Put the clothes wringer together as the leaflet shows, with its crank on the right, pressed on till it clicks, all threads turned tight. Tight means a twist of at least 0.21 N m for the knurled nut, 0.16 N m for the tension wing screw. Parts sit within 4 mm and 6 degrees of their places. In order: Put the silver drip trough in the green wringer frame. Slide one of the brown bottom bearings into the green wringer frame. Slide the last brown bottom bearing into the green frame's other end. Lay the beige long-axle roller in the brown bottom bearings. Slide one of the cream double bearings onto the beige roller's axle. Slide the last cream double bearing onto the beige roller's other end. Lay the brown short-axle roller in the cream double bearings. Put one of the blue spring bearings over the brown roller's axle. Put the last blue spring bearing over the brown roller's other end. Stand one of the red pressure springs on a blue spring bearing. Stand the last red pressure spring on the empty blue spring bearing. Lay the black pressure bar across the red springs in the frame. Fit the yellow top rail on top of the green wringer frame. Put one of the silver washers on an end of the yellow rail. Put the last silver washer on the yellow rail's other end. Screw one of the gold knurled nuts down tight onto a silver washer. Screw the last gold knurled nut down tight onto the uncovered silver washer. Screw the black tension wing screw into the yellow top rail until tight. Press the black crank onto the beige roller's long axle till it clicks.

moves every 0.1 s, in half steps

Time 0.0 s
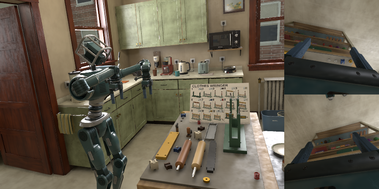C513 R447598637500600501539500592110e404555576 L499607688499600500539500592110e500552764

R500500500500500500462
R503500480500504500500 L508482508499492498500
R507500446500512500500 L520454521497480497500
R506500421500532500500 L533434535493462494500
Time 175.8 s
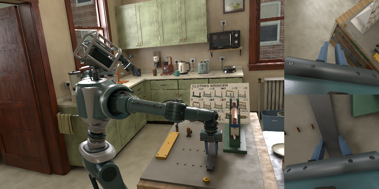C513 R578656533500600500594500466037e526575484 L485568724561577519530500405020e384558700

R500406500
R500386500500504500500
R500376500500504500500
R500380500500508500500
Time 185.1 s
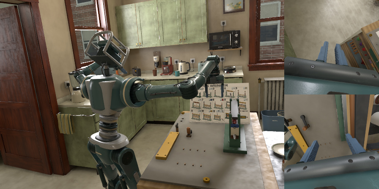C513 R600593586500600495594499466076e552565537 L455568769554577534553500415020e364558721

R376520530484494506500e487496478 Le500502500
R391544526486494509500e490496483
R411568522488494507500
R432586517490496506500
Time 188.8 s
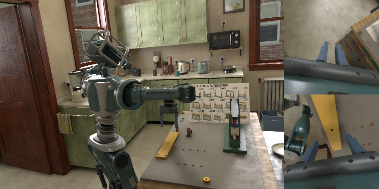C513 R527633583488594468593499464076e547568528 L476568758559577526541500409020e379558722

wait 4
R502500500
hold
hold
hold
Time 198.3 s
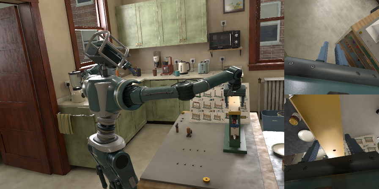C513 R623604569512594533407500536071e546564526 L476568758559577526541500409020e379559722

R500494500
R500468500
R496442509500498500500
R476432540499494498500
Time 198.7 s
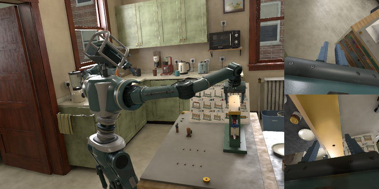C513 R622598570512594533406500535071e546562527 L476568758559577526541500409020e379559722

R458436572495488497500
R445448594493484496500
R438462605493480496500
R433476607491474494500
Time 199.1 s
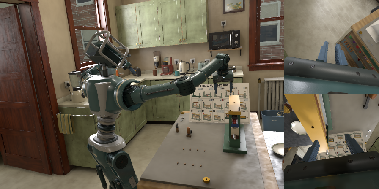C513 R611586589511595530403504524071e547558530 L476568758559577526541500409020e379559722

R433488609491470494500e512480538
R433504609489462493500e514480546
R433518607485456492500
R436532606485452492500
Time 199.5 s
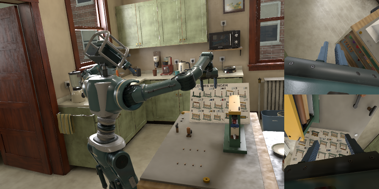C513 R596586613509597524401511496071e550554540 L476568758559577526541500409020e379559722

R436538604485448494500
R436542604485446494500
R438542605485446494500
R439544603486448497500
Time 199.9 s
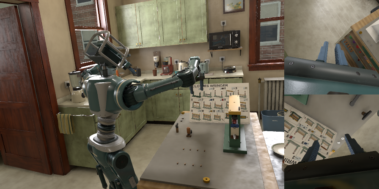C513 R582595636506599515411512456071e553554558 L476568758559577526541500409020e379559722

R440550597488448499500e498504594
R444560589488450499500
R450568583490454498500
R456578574492460500500
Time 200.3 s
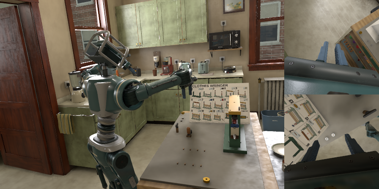C513 R570608656502600508434507425071e552557579 L476568758559577526541500409020e379559722

R462586563492464500500
R469592554494468501500
R473594543496474501500
R480594534496478501500
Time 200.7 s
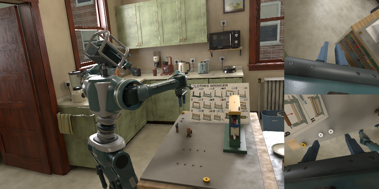C513 R562628668500600502455502411071e548566593 L476568758559577526541500409020e379559722

R486588525496482501500
R490564516498488500500
R493538511500494500500
R499516504
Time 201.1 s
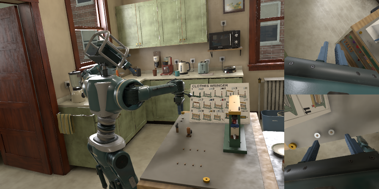C513 R560643673500600500464500407071e545574600 L476568758559577526541500409020e379559722

hold
R500500500
hold
R500500500500500500492
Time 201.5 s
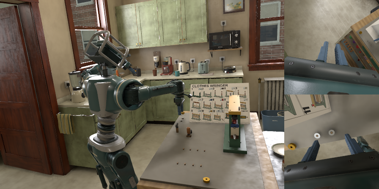C513 R560643673500600500464500407071e545575600 L476568758559577526541500409020e379559722

R500506500
R500514500
R500520500500500500492
R500522500
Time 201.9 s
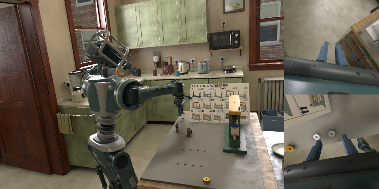C513 R560646673500600500464500407055e544576600 L476568758559577526541500409020e379559722

R500524500500500500492
R500526500
R500528500500500500492
R500528500
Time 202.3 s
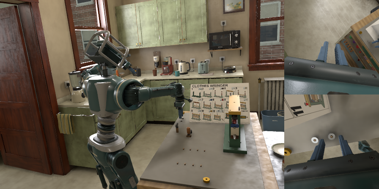C513 R560652673500600500464500407039e544579601 L476568758559577526541500409020e379559722

R500528500
R502528500
R500520502
R500514502
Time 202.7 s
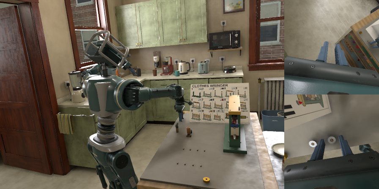C513 R560657673500600500464500407039e543582602 L476568758559577526541500409020e379559722

R500506500
hold
hold
R502500500500500500497
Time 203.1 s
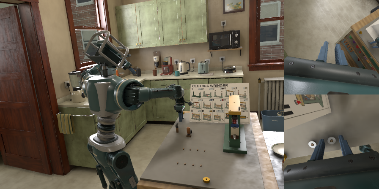C513 R560658673500600500464500407038e542583602 L476568758559577526541500409020e379559722

R500500500500500500496
R500500500500500500497
hold
R500500500500500500497
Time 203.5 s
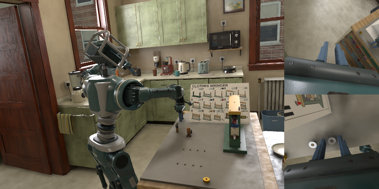C513 R560658673500600500464500407033e542583602 L476568758559577526541500409020e379559722

hold
R500500500500500500497
hold
R500500500500500500497
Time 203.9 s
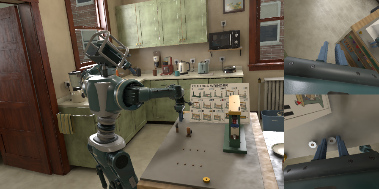C513 R560658673500600500464500407024e542583602 L476568758559577526541500409020e379559722

hold
R500500500500500500497
hold
R500500500500500500497
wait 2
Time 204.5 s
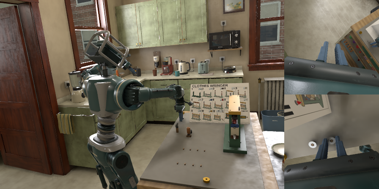C513 R560658673500600500464500407021e542583602 L476568758559577526541500409020e379559722

R500490500
R498476500
R502454490500502500500
R510430474500506500500
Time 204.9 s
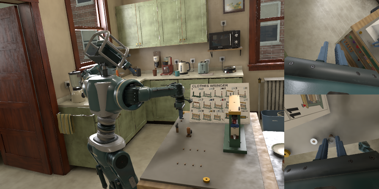C513 R560653672500600500463500407021e544580601 L476568758559577526541500409020e379559722

R521410454500512500500
R528402435500516500500
R535410420500524500500
R541424407500532502500
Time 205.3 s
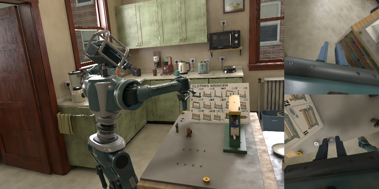C513 R567631656500600501449501414021e551568585 L476568758559577526541500409020e379559722

R545438398500536502500e519460402
R546446394500540502500
R546450392498542501500
R548452392498542500500
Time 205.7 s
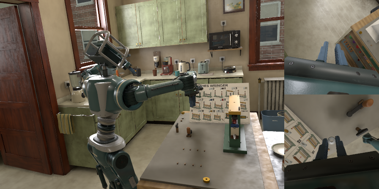C513 R577619633500600500425500433021e554561563 L476568758559577526541500409020e379559722

R548452394500542500500
R548452392500542500500
R548450392500542502500
R548450394498542501500
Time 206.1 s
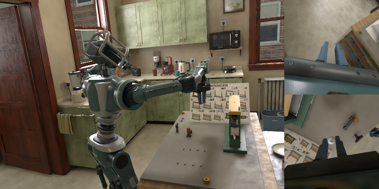C513 R588608609500600501408500461021e552559545 L476568758559577526541500409020e379559722

R548450394498542500500
R548450392500542500500
R548452392500542500500
R548452392498542500500e484488465
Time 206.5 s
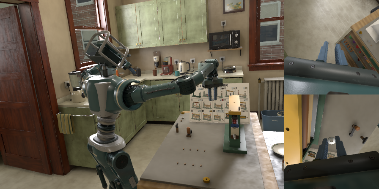C513 R599597585500600501400500492021e548558533 L476568758559577526541500409020e379559722

R548456394498540500500e488488474
R548464394500538500500e489492479
R550476393500534500500
R550490395498530500500
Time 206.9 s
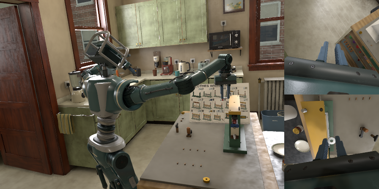C513 R609590562500600501402499520021e546556528 L476568758559577526541500409020e379559722

R546502402498526500500
R542512409498522500500
R534516428499516498500
R524516452499510498500
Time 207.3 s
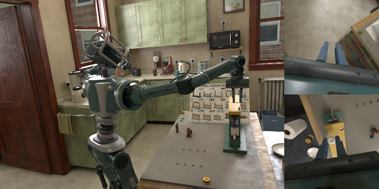C513 R617592544500600501406500535021e546557528 L476568758559577526541500409020e379559722

R514510475
hold
hold
hold
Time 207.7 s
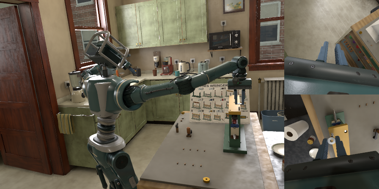C513 R618593542500600500406500535021e546557529 L476568758559577526541500409020e379559722

R500502500
R498510500
R496518499
R496520499500502502500
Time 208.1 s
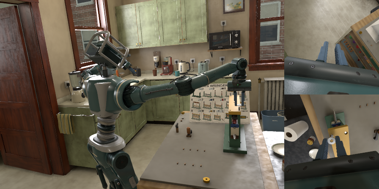C513 R618596542500600500406500535021e546558528 L476568758559577526541500409020e379559722

R498520500
R500514500500500500500
R500508500
R500504500
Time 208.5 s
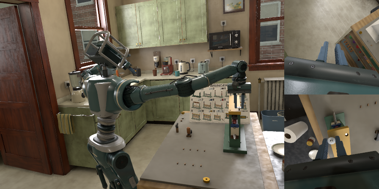C513 R618598541500600500407500536021e546559527 L476568758559577526541500409020e379559722

hold
hold
hold
R500508500
R500516500
